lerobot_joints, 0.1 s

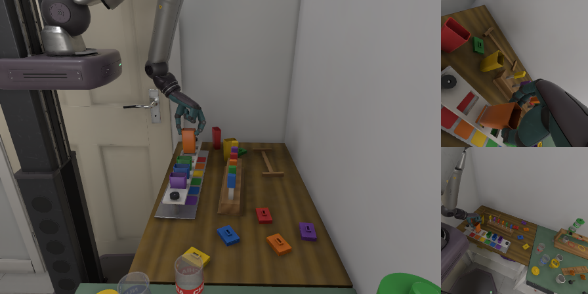R joints -8 62 21 131 54 -64 -36, 372 50 141, -4 -37 -93, 100 -10 0, 41, tips 15 17 124, 24 73 125, 7 73 125, -11 43 56, -22 42 51. Torso joints 946. Camera 438 -843 493, 4 91 -42, 100 -4 1
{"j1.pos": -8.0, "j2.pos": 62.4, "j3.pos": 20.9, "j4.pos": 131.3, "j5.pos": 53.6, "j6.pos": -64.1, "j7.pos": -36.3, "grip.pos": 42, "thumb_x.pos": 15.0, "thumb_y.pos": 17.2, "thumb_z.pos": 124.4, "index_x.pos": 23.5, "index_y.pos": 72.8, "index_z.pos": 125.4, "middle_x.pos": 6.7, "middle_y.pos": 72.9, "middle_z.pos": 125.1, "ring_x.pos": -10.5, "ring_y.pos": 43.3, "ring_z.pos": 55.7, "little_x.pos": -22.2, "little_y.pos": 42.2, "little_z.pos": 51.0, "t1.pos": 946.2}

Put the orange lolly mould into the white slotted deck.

{"j1.pos": -7.3, "j2.pos": 63.0, "j3.pos": 20.4, "j4.pos": 131.1, "j5.pos": 51.8, "j6.pos": -63.5, "j7.pos": -36.0, "grip.pos": 27, "thumb_x.pos": 16.1, "thumb_y.pos": 32.0, "thumb_z.pos": 122.3, "index_x.pos": 22.8, "index_y.pos": 65.5, "index_z.pos": 124.2, "middle_x.pos": 6.4, "middle_y.pos": 65.6, "middle_z.pos": 123.2, "ring_x.pos": -10.7, "ring_y.pos": 43.6, "ring_z.pos": 55.4, "little_x.pos": -21.8, "little_y.pos": 42.2, "little_z.pos": 51.2, "t1.pos": 946.2}
